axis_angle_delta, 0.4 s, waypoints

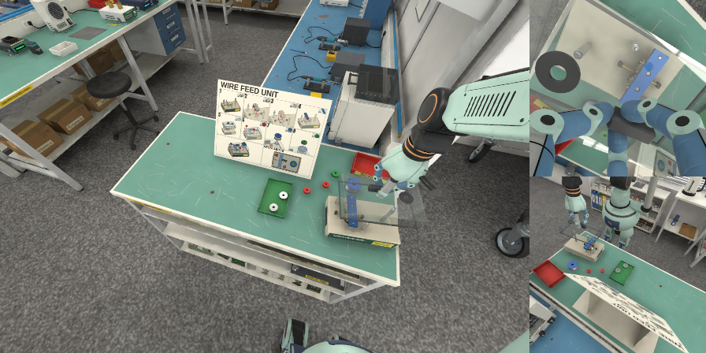R 430 22 1035, 0 1 -100, -14 99 1, 10, tips 0 -13 145, 11 6 146, -12 7 145. Base. Camera 41 232 1525, 55 18 -82, 31 -95 0

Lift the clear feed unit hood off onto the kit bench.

position: 0.0 0.0 0.8; rotation: -0.02 1.00 0.04 0.1; gripper: 1.5; thumb: 0.0 2.1 -1.4; index: -3.0 -1.5 -2.3; middle: 2.9 -1.4 -2.2
